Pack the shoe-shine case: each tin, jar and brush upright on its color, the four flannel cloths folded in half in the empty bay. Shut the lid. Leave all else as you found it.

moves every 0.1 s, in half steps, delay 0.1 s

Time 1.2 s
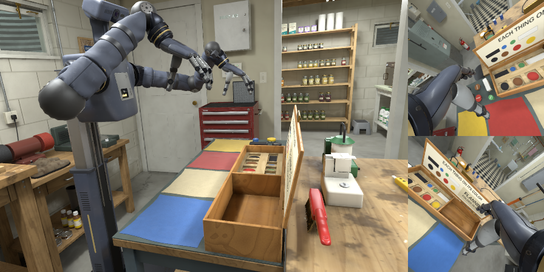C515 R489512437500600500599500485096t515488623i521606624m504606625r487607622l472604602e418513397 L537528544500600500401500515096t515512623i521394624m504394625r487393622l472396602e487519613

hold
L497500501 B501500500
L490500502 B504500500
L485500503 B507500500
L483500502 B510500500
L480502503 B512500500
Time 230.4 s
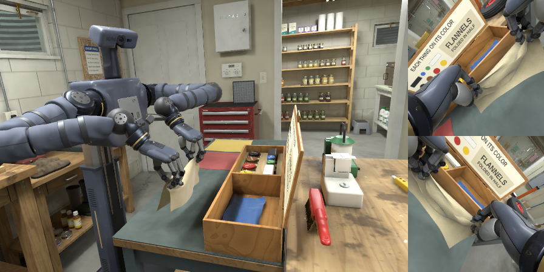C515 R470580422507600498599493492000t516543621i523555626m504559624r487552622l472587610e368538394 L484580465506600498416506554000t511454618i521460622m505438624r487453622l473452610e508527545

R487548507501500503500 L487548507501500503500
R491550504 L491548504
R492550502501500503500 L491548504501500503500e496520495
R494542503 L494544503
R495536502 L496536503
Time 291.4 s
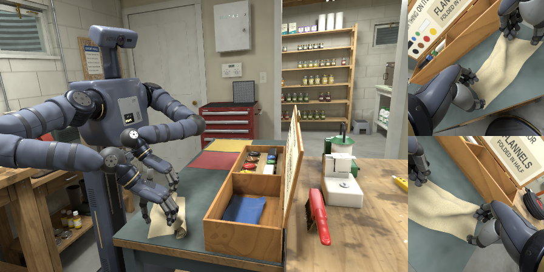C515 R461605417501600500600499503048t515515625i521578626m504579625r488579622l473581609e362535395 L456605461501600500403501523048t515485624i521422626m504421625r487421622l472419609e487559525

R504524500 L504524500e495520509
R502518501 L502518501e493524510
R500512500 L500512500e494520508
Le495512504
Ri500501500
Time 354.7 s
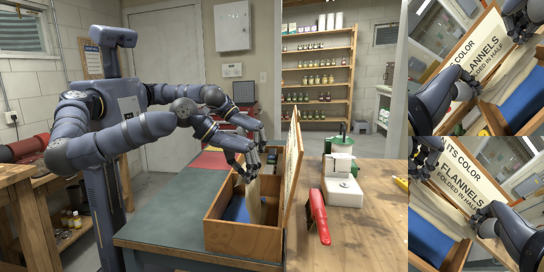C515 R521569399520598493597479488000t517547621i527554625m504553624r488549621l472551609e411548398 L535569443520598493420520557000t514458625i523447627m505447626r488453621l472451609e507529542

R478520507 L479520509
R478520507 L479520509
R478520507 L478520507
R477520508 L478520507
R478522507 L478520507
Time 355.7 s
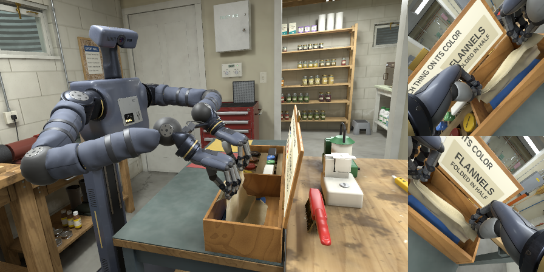C515 R509581403520598494597479488000t517547621i527554625m504553624r488549621l472551609e398552396 L524580447520598493420520557000t514458625i523447627m505447626r488453621l472451609e508535544

R483518507 L481518506
R486514506 L486514506
R489510503 L489510503
R495506502 L494506503
hold
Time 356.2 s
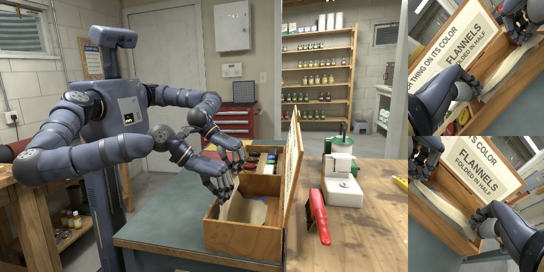C515 R506584404520598494597479488000t517547621i527554625m504553624r488549621l472551609e394552396 L520584448520598493420520557000t514458625i523447627m505447626r488453621l472451609e508537545

hold
hold
hold
L500500500
hold
hold
hold
R499500502
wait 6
R504502497 L503500499
R506504497 L507502499
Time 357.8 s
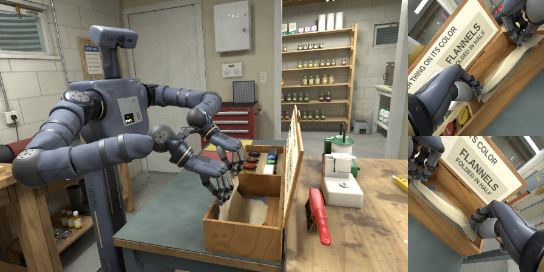C515 R506584404520598494597479488000t517547621i527554625m504553624r488549621l472551609e394552396 L520584448520598493420520557000t514458625i523447627m505447626r488453621l472451609e508537545

R513506498 L513506498
R518508496 L518510496
R520512493 L522514493502502501500
R523514492 L524516493
R523516492 L524516493
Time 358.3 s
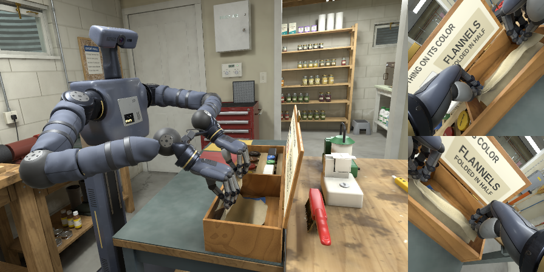C515 R511587403520598494597479488000t517547621i527554625m504553624r488549621l472551609e399554397 L525587446519598494420519558000t514458625i523447627m505447626r488453621l472451609e507539544

R523518492 L523518492
R522520493 L522522493
R522522493 L521522495e497504496
R519524494 L519522494
R517524493 L517522493498500499500
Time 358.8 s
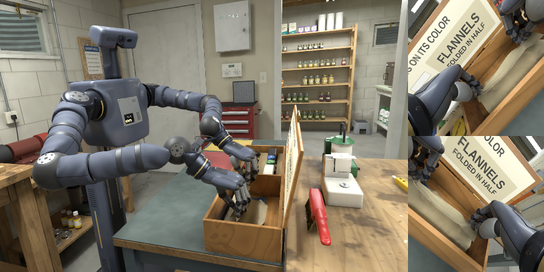C515 R516592401520598494597479488000t517547621i527554625m504553624r488549621l472551609e403556399 L531592444519598494420519558000t514458625i523447627m505447626r488453621l472451609e506540543

R514526494 L514526496
R512526495 L513528498
R511524497 L513526498
R508520498 L510520498
R505516498 L505514498
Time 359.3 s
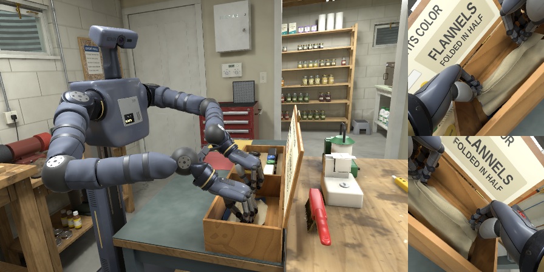C515 R520599400520598494597479488000t517547621i527554625m504553624r488549621l472551609e407559401 L535599443519598494420519557000t514458625i523447627m505447626r488453621l472451609e505544541

R505510498 L503508499
L503504499
hold
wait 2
R500500500499500502500t502521488i493485493m501494497r500501500l500501500 Lt505468484i496521491m499510496r499498501l500498501
Rt500506496i494494496m501502499r499507501l499506500 L502500501t503485493i498505498m499501498r499492501l498493501
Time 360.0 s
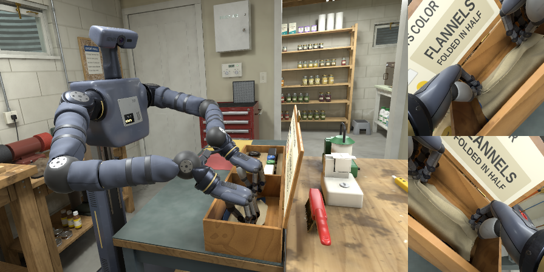C515 R521601399520598494597479488000t517547621i527554625m504553624r488549621l472551609e408560402 L535601443519598494421520557000t514458625i523447627m505447626r488453621l472451609e504545540

Rt498488502i495505500m500510501r500510500l499512500 L504500500t502506499i499493499m499491500r500485501l499485501
R501502498t499481503i498510500m500512501r500514501l500515500 L507502499t501514499i499488499m501489499r500484500l500483500
R503500499t500478504i498510500m500511501r500510500l501510500 L505500498t501516500i499487498m501488500l501489500
Rt500487502i499508500m500505500r500507500l501506500 L504498497t500512501i499491499m500493500r500494499l501494499
R502498501t500496500i499503500m500501500 L503498499t500504501i499498500m500498501
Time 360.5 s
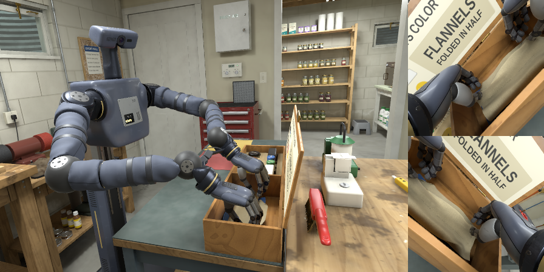C515 R521601399519598493597480488017t515531624i522563625m504565625r487563622l472565609e408560402 L537601443519598494421520558017t515468624i522437625m504437625r487436622l472434610e504546540

Rt500501500 L502498501r500499500
Ri500499500l500501500 Lt500499500m500501500
L500498500
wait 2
R500494500 L500496500
R500490500 L500490500
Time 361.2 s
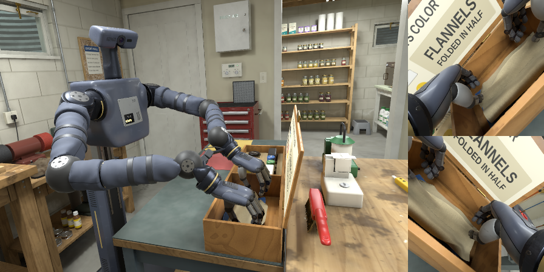C515 R522601399519598493597480488023t515528625i521565625m504566625r487565622l472568609e409560402 L537601442519598494421520557022t515472624i521435625m504435625r487434622l472432609e504545540

R500482500 L497482501
R500478500 L497478501500498500500
R500474500 L499476502e504484502
R500474500 L497476501e504482505
R499480502 L499480502e504486502
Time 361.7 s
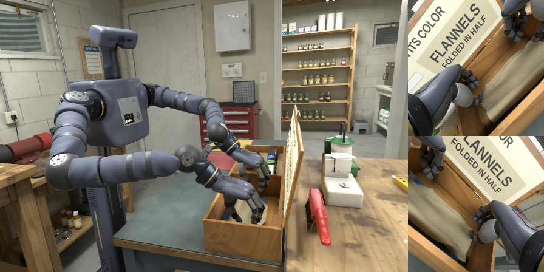C515 R522596399519598493597480488022t515528625i521565625m504566625r487566622l472568609e409557401 L537596442520598494420520557022t515472624i521435625m504435625r487434622l472432609e505542540

R499488502 L500488500
L500494500
hold
hold
hold
R500502500 L499502502
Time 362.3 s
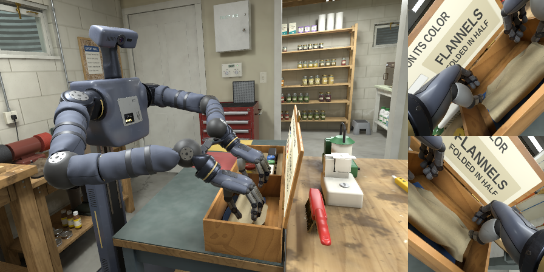C515 R522593399519598493597480488022t515528625i521565625m504566625r487566622l472568609e409557401 L537593442520598494420520557022t515472624i521435625m504435625r487434622l472432609e505541540

R500506500 L499506502
R501512498 L499512502
R502516496501500498500 L499516502
R504520497 L496520503498500499500
R503522499 L496522503
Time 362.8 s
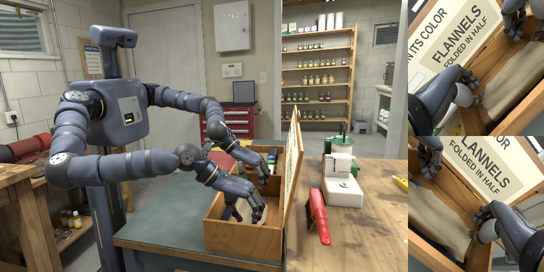C515 R522597398520598494597479488022t515528625i521565625m504566625r487566622l472568609e409558401 L536597443520598493420520557022t515472624i521435625m504435625r487434622l472432609e505543541

R503522499 L498522504
R501522498498500499500 L498524504
R501522498 L497524501
R500522500 L498522499500502500500
R500520500 L497520501
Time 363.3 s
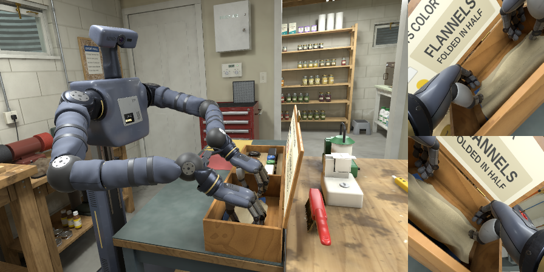C515 R523603398520598493597479488022t515528625i521565625m504566625r487566622l472568609e409560402 L536603443520598493420520557022t515472624i521435625m504435625r487434622l472432609e504546541

R499516502 L499518502
R499510502 L502512501
R500506500 L500506500
R500504500
hold
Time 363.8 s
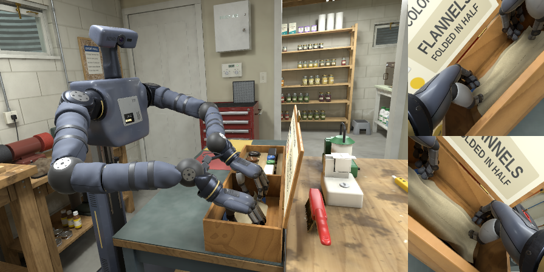C515 R523606398520598493597479488022t515528625i521565625m504566625r487566622l472568609e409561403 L536606443520598493421520557022t515472624i521435625m504435625r487434622l472432609e503548541

L500500500
hold
Rt500505500i500497500m500496500r500495500l500496500 Lt500496500i500504500m500504500r500505500l500504500
R500500500i500496500m500495500r500494500l500495500 L499500502t500495500i500505500m500505500l500505500
R500502500t500505500i500496500m500495500r500494500l500495500 L499502502i500505500m500505500r500505500
Rt500505500i500495500m500495500r500494500l500495500 Lt500496500i500505500m500505500r500506500l500505500
R500504500t500505500i500495500m500495500r500494500l500495500 L500502500t500496500i500505500m500505500r500505500l500505500
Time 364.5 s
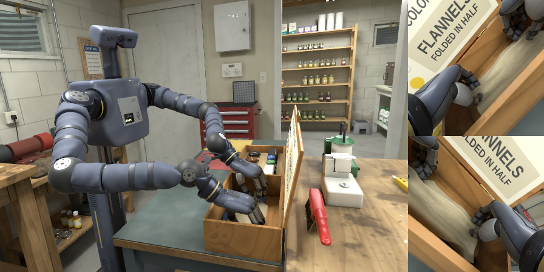C515 R523606398520598493597479488013t515533625i521561625m504561625r487559622l472563609e409561403 L535607443520598493421520557013t515467624i521440625m504440625r487439622l472437609e503549541

Rt500505500i500495500m500495500r500494500l500495500 L500502500t500496500i500505500m500505500r500506500l501505500
R497502501t500505500i500495500m500495500r500494500l500494500e499490493 L500504500t500496500i500505500m500505500r500506500l501505500
R497502501t500505500i500495500m500495500r500494500l501494500 Lt500495500i500506500m500505500r500506500l500505500e502494496
Rt500505500i500495500m500494500r500494499l501494500 Lt500495500i500506500m500505500r500506500l500504500
R500502500t499506499i500494499m500493499l500494500 Lt500495500i500507499m500506500r500505500l500505500
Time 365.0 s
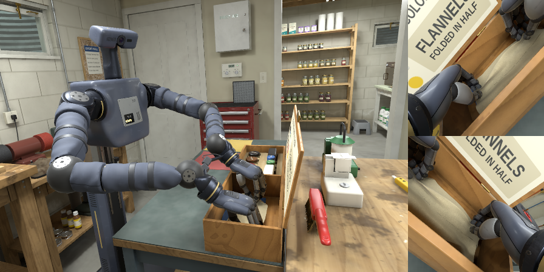C515 R522607398520598493597479488000t516539625i521555626m504555626r487550622l472554609e409560402 L536607443520598493421520557001t515462625i521446626m504447626r487449622l472445609e503548541

Rt499507499i500493499m500493499l500496500 Lt500493500i500507498m500506500l500505500
Rt499505499m500496499 Li500504499m500503499l500505500
Rt501514495i499492497m501495497 Lt501482494i499511496m500505497
Rt501522492i498488495m501492496 Lt503469486i498519492m501509494
Lt505460479i497524489m501513493
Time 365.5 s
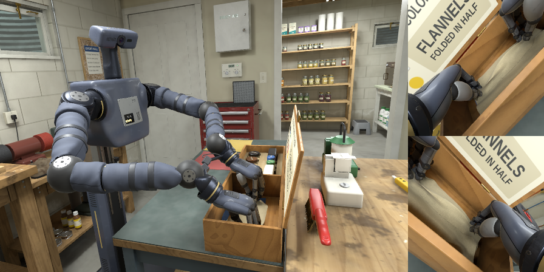C515 R522607398520598493597479488000t516540626i522553626m504551627r487547621l473549609e409560402 L535607443520598493421520557000t515461626i521448626m503449627r487453622l472451609e503548541

hold
Rm501493496
Lm496512493
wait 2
R500498500 L500498500
R498494499 L499494502
R497490501 L497490501
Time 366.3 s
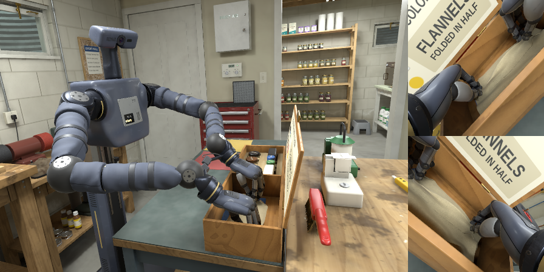C515 R522607398520598493597479488000t516541625i522553626m504551627r487547621l473549609e409560402 L535607443520598493421520557000t516461626i522449626m508450627r487453622l472451609e504548541

R497484501 L497486501
R496480500502500501500 L497482501
R495478502 L496480503
R495478502 L495478502503498499500
R495478502 L493478501
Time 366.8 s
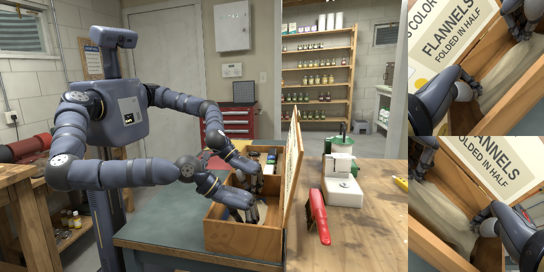C515 R521602398520598494597480488000t516541625i522554626m504551626r487547621l473549609e408558401 L535603444520598493420520557000t516461626i522449626m508450627r487453622l472451609e504545541

R492480502 L491478500500500500500
R491480504 L492480502
R491480504t501521492i498487495 L493482505
R491482504i498486495 L491482504
R491484504t501522491m501492496 L492484502
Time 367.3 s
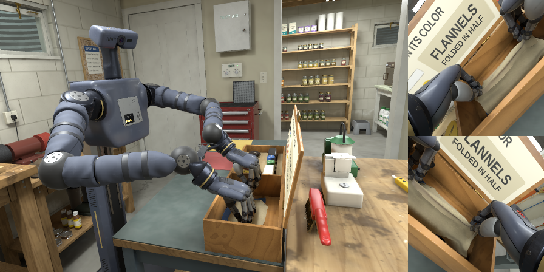C515 R519597399520598494597480488000t515541625i522554626m504551626r487547621l473549609e406556399 L532597445520598494420520557000t516461626i522449626m508450627r487453622l472451609e505543542

R492486502t502523491 L494486503
R495490502t502524490i498485494 L496490503
R496494503 L497494501
Rt502525490
Rt503526489i499484493
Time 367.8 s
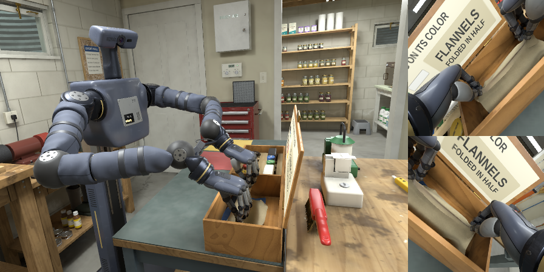C515 R517594400520598494597479488000t515541625i520553626m504550626r487547621l473549609e404555398 L531594445520598494420520557000t516461626i522449626m508450627r487453622l472451609e506542543

Rm500491496
R500498500t503527488i500483493
Rm501491495
Rt504528488i502482493
Rt504529487
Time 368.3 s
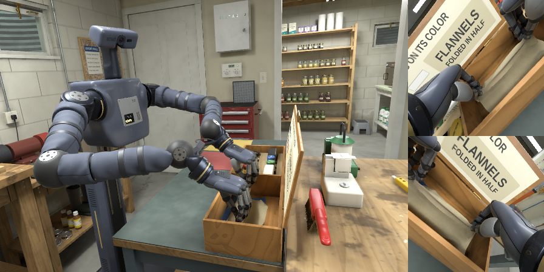C515 R517594400520598494597480488000t514542625i518554626m503550626r487547621l473549609e404555398 L531594445520598494420520557000t516461626i522449626m508450627r487453622l472451609e506542543

Ri500481492
R500500500t503529486
Rt502530486m501491495
Ri498480492m501490495
R499498502t503531485 L499496502
R496494503t504532484i499479491 L497492501
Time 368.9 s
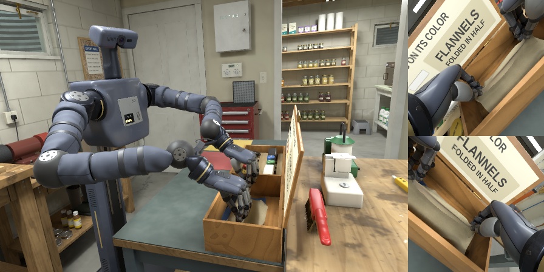C515 R517594400520598494597480488000t514542625i519554626m502549626r487547621l473549609e404555398 L531594445520598494420520557000t516461626i522449626m508450627r487453622l472451609e506542543

R493486501t505534484i501479491 L495486502
R488478501m503490495 L491478504
R485470503t505535483i499478490 L488470505e505478503
R484462505499500502500t505535482i499477490 L486462504500502500500
R486456506t504536482m503489494 L490456506
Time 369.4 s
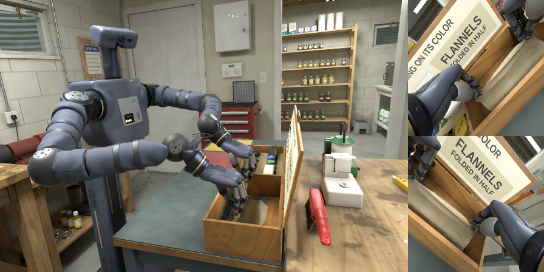C515 R514587401520598494597480488000t516543625i522554627m502549626r487547621l473549609e402552397 L528587446520598494420520557000t516461626i522449626m508450627r487453622l472451609e507538544

R491454504t504536481 L495452504
R499452502t504537481i498476489 L500452500
R504452500 L505452498
R508452498 L508452498
R508454498 L510454498e502470501
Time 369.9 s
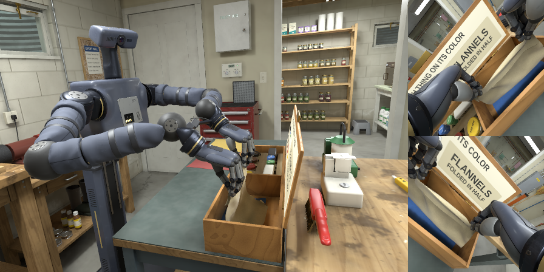C515 R514574401519598494597480488000t515544625i521554627m502549626r487547621l473549609e403547396 L529574446520598494421520557000t516461626i522449626m508450627r487453622l472451609e508532544

R510452498 L508454498
R511452497 L508452498
R509452496 L508452498
R508452498 L508452498
R505452498 L507452499
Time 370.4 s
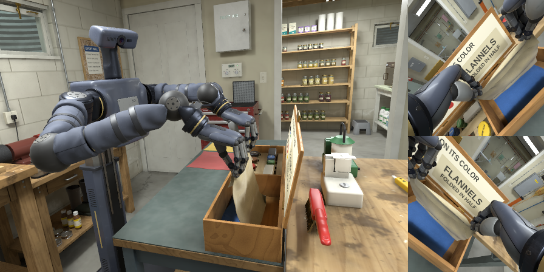C515 R517561400519598494597480488000t515544625i521554627m502549626r487547621l473549609e408543396 L531561445520598494421520557000t516461626i522449626m508450627r487453622l472451609e508525543

R503452499498500499500 L503452499
R499452502 L500452500e497470501
R492454502 L494452503
R486456504 L488452505
R483460507 L481454506
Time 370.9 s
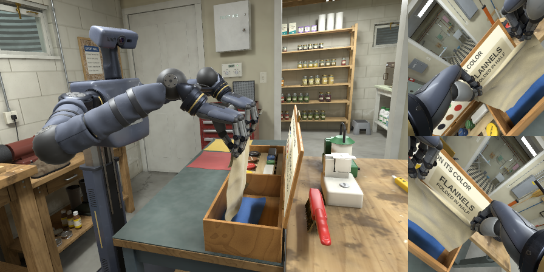C515 R516550400520598493597480488000t515544625i521554627m502549626r487547621l473549609e410539396 L531549445520598494421520557000t516461626i522449626m508450627r487453622l472451609e507519543

R481464506 L478456507
R481466506 L478458507
R478468507 L477460508
R472470510 L472464510
R466472513 L467470512501500503500
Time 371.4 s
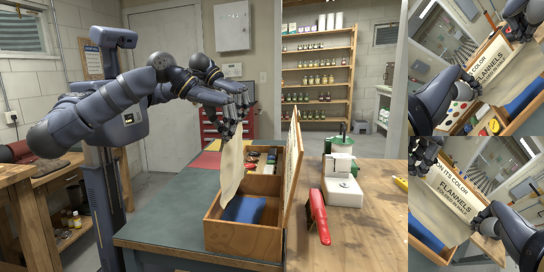C515 R510539402520598493597480488000t515544625i521554627m502549626r487547621l473549609e407534394 L524537447520598493421520557000t516461626i522449626m508450627r487453622l472451609e506512543

R459480512501500503500 L460480515e499480506
R457488513502500505500 L458488516501500503500
R456496515502500505500 L458496516503500504500
R456504515503500504500 L458502516502500505500
R456510515502500505500 L456508515502500505500
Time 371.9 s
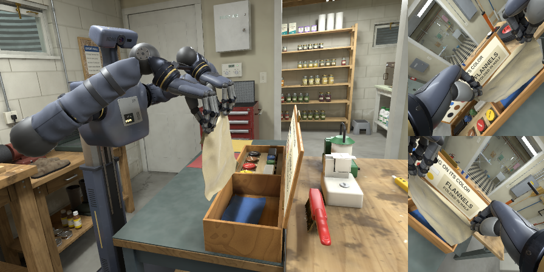C515 R498537406517598494598483488000t515544625i521554627m502549626r487547621l473549609e398532392 L512534451517598494420517558000t516460626i522449626m508450627r487453622l472451609e506509545

R458514514502500505500 L458514514502500505500
R462520511502500505500 L461522513502500505500
R467530512502500505500 L467530512502500505500
R472536510502500505500 L472536510503500504500
R478538507 L477538508503500504500
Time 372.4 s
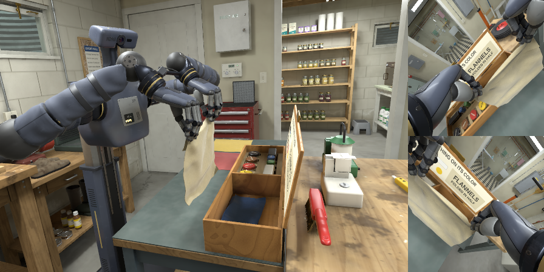C515 R487543410512599495598487487000t515544625i521554627m502549626r487547621l473549609e389533392 L502541455513599496419513558000t516460626i522449626m508450627r487453622l472451609e507513544

R481534506501500503500 L483536507503500504500e504514502
R486530506501500503500 L486528506503500504500e503506504
R489522503501500503500 L491520504501500503500
R494512503 L494514503
R497504501
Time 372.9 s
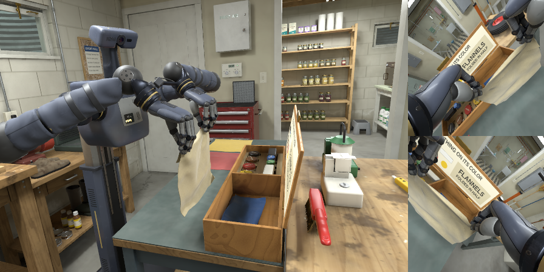C515 R484550411510599496599489487000t515544625i521554627m502549626r487547621l473549609e384534392 L498548456510599497419510558000t516460626i522449626m508450627r487453622l472451609e507515545

hold
hold
hold
R500500500
hold
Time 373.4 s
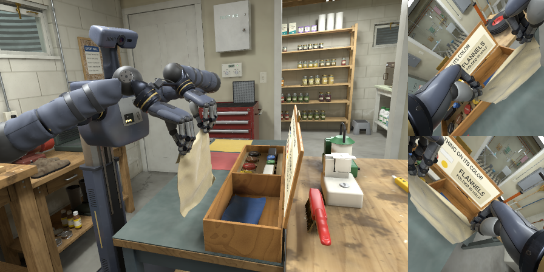C515 R484551411510599496599489487000t515544625i521554627m502549626r487547621l473549609e384534392 L498548456510599497419510558000t516460626i522449626m508450627r487453622l472451609e507515545

hold
hold
hold
hold
hold
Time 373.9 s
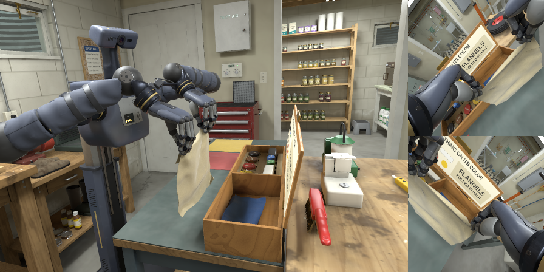C515 R484551411510599496599489487000t515544625i521554627m502549626r487547621l473549609e384534392 L498548456510599497419510558000t516460626i522449626m508450627r487453622l472451609e507515545

hold
hold
hold
hold
hold
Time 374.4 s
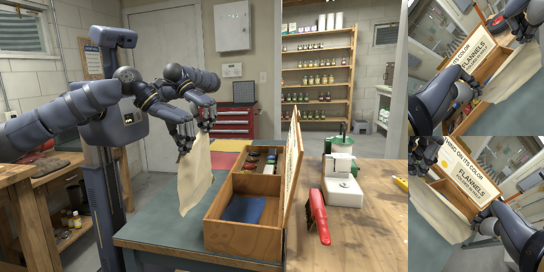C515 R484551411510599496599489487000t515544625i521554627m502549626r487547621l473549609e384534392 L498548456510599497419510558000t516460626i522449626m508450627r487453622l472451609e507515545

hold
hold
R500506500 L500504500
R500512500501500503500 L502512501501500503500
R503520499501498503500 L503520499
R504528500 L505526498
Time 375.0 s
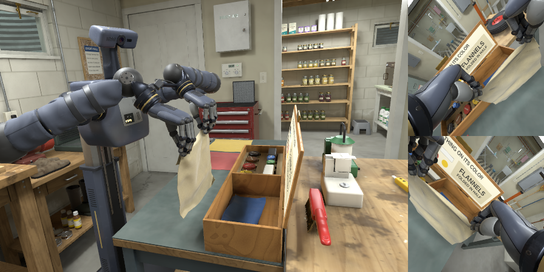C515 R484552411509600497599490487000t515544625i521554627m502549626r487547621l473549609e384535392 L498550456509600497419509558000t516460626i522449626m508450627r487453622l472451609e508517545

R505534498501500503500 L505532498499498502500
R505538498501498503500 L505538498501498503500
R505542498501498503500 L505540498501498503500
R503542499501498503500 L505540498500498504500
R499542502503498504500 L499540502502498505500
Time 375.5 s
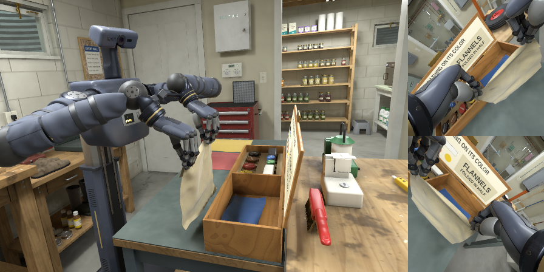C515 R485563411507600498599493489000t515544625i521554627m502549626r487547621l473549609e383538392 L500560455507600498418507556000t516460626i522449626m508450627r487453622l472451609e508523545

R492540502502498505500 L490538506502498505500
R484536505501498507500 L481534506501498507500
R478532507502498508500 L476532507502498508500e500514500
R475530509504498509500 L472530510504500509500
R472528510503498511500i498475489 L469528511504500509500
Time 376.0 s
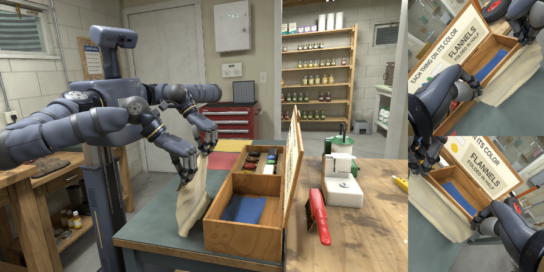C515 R481573412501600500600499491000t515544625i521554627m502549626r487547621l473549609e380539392 L496570456501600500417501555000t516460626i522449626m508449627r487453622l472451609e508528544

R473526508503500511500 L469528511503498511500
R475524509503500511500 L472526510503498511500
R475524509503498511500 L472526510503500511500
R475522509502498508500 L470526509503500511500
R475522509502500508500 L469528511503498511500
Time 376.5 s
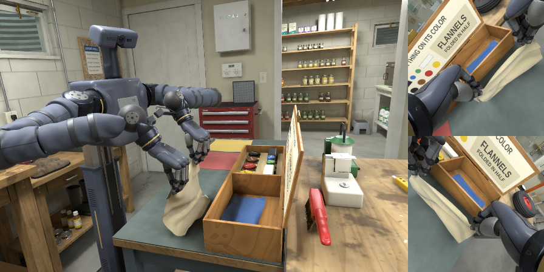C515 R474580414491600503599510492000t515544625i521554627m502549626r487547621l473549609e376538393 L487577459491600503417491554000t516460626i522449626m508449627r487453622l472451609e507534544

R473522508503500511500 L469528511504498509500
R473524508503498511500 L469526511504500509500
R473524508503498511500 L470526509503500511500
R472524510505500512500 L472528510503500511500e496516498
R471526512504500514500 L469528511503500511500e499512502
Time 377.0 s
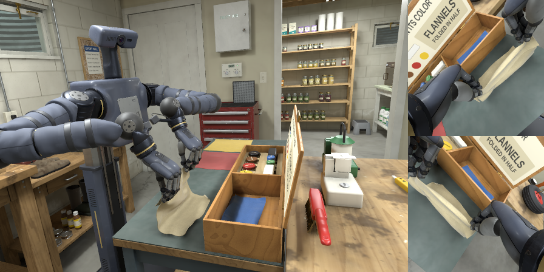C515 R466587417481598506598519493000t515544625i521554627m502549626r487547621l473549609e374538393 L478585462481598506417481553000t516460626i522449626m508449627r487453622l472451609e506540543

R472524510504500514500 L469526511504500514500e497516501
R475520509504500514500 L469526511504500514500e494526499
R477518508504500514500 L469526511504500514500e495528502
R478516507503500511500 L470526509504500514500e496522503
R478516507503500511500 L470526509504500514500
